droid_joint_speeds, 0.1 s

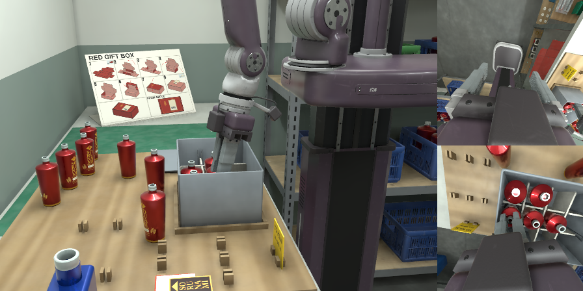R joints 70 6 61 122 -1 -23 0, 139 -400 957, 9 -22 -97, -94 -35 0, 15. L joints -31 35 -12 130 0 27 31, 351 13 1072, 0 0 -100, 0 -100 0, 94. Torso joints 837. Base. Camera 912 -492 1277, -94 11 -33, 11 99 0

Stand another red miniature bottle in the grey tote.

[-0.03, 0.01, 0.01, -0.01, 0.02, -0.01, 0.01, 1.00, 0.00, 0.00, 0.00, 0.00, 0.00, 0.00, 0.00, 0.00, 0.000, 0.000, 0.000, 0.00]
